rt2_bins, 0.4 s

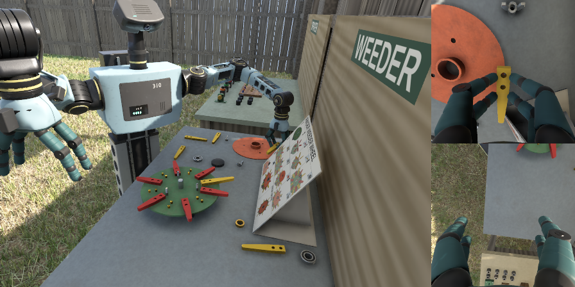R 524 -356 360, 0 0 -100, 64 77 0, 112, tips 19 -66 131, 19 66 131, -19 66 131, -19 -66 131. L 320 534 66, 0 1 -100, 95 32 0, 17, tips 19 17 130, 19 -16 131, -19 -17 131, -19 15 131. Base. Camera 1018 -340 619, -71 53 -46, 58 81 3

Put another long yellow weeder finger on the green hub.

0 128 128 128 128 128 128 0 128 128 128 128 128 128 128 128 128 128 128 128 100 60 145 128 128 22 250 128 128 128 128 128 128 128 128 128 128 128 128 128 128 128
